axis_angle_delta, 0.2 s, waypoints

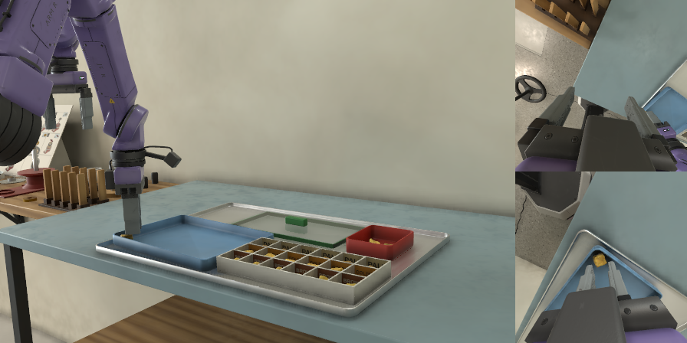R 415 -229 42, 0 0 -100, 89 45 0, 27. L 586 38 230, 0 0 -100, 0 -100 0, 94. Base. Camera -494 -815 327, 93 33 -17, 33 -94 -3

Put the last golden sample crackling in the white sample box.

right position: 0.0 0.0 -0.6; rotation: -0.72 -0.65 0.23 0.1
left position: 0.0 0.0 0.0
base: 0.0 0.0 0.0
